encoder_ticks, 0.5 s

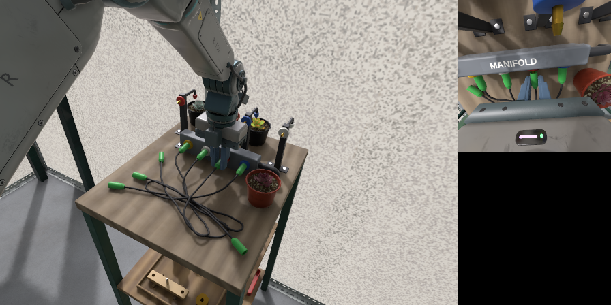R joints 7 52 -4 81 4 47 4, 654 -94 40, -1 0 -100, -27 -96 0, 14. Torso joints 541. Camera 136 -206 477, 78 14 -61, 22 -97 6
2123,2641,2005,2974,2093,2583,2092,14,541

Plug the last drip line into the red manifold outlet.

2124,2660,2004,2936,2093,2580,2094,0,541
